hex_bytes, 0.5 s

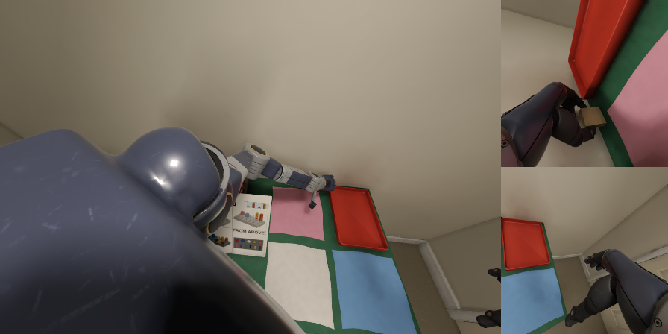R 483 423 0, 0 100 0, 79 0 62, 96, tips 15 -12 123, 21 106 124, 4 106 125, -13 107 122, -28 104 102. L 375 760 468, 8 81 58, -99 0 14, 20, tips 15 -22 124, 15 -72 126, 6 -43 66, -9 -41 58, -21 -40 53. Base. Head 52 52. Camera 800, 0 79 61, 100 0 0

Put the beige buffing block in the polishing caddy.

8008008008008008000008008008008008008008008008008008008008008008007E08077C280C80E7F8EFF8008008008008008008007F97EE7F47F77F07FD7F97EF800800800800800
